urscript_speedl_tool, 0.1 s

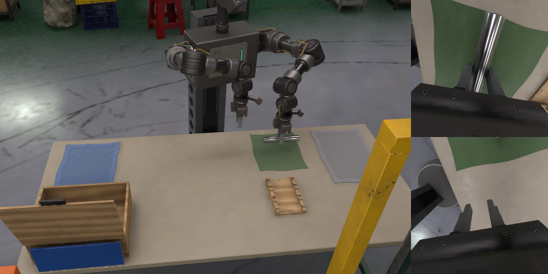R 178 1140 1520, 0 100 0, 10 0 -100, 33. L 379 1197 1471, 0 100 0, 11 0 -99, 29. Base. Camera 1259, 1 63 78, 100 -1 0

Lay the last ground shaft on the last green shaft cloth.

speedl(in_tool([0.003, 0.005, 0.004, 0.00, 0.00, 0.00]), a=5) # right
rq_move(179) # right
speedl(in_tool([-0.013, 0.011, 0.028, 0.00, 0.00, 0.00]), a=5) # left
rq_move(255) # left
set_base([0.000, 0.000, 0.00])
